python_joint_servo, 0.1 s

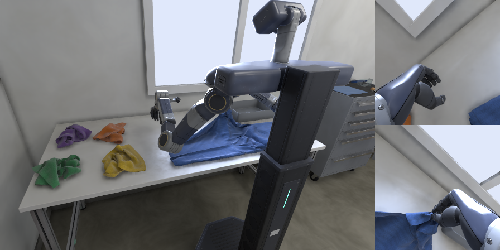R joints 36 49 -66 100 21 -81 39, 561 -131 961, 10 1 -99, 99 5 10, 0, tips 16 38 125, 22 52 126, 5 52 127, -13 46 122, -28 49 109. L joints 56 42 -54 87 33 -72 3, 571 335 909, 3 0 -100, -100 1 -3, 35, tips 15 -22 124, 21 -71 125, 4 -72 126, -12 -72 122, -28 -74 109. Torso joints 602. Base. Camera -590 598 1491, 83 -32 -46, -34 -94 4
right.servo_j([0.627, 0.853, -1.148, 1.745, 0.372, -1.420, 0.676])
right.gripper.move(0.000)
right.move_thumb(0.016, 0.038, 0.125)
right.move_index(0.022, 0.052, 0.126)
right.move_middle(0.005, 0.052, 0.127)
right.move_ring(-0.013, 0.046, 0.122)
right.move_little(-0.028, 0.049, 0.109)
left.servo_j([0.974, 0.735, -0.935, 1.513, 0.577, -1.254, 0.050])
left.gripper.move(0.035)
left.move_thumb(0.015, -0.022, 0.124)
left.move_index(0.021, -0.071, 0.125)
left.move_middle(0.004, -0.072, 0.126)
left.move_ring(-0.012, -0.072, 0.122)
left.move_little(-0.028, -0.074, 0.109)
torso.move(0.602)
base.move(0.000, 0.000, 0.000)

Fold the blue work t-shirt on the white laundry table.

right.servo_j([0.625, 0.852, -1.149, 1.738, 0.367, -1.411, 0.676])
right.move_thumb(0.022, 0.084, 0.098)
right.move_index(0.018, 0.024, 0.111)
right.move_middle(0.005, 0.036, 0.118)
left.gripper.move(0.034)
left.move_index(0.021, -0.072, 0.125)
